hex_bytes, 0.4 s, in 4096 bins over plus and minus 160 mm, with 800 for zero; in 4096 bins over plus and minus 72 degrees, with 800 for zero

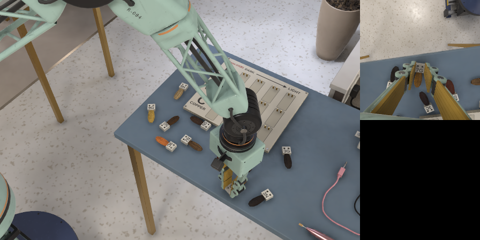R 114 1048 579, 0 100 0, -62 0 78, 25. Camera 1082, -3 78 62, 100 3 0

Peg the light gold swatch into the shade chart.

6E989C6817FE804679FFF
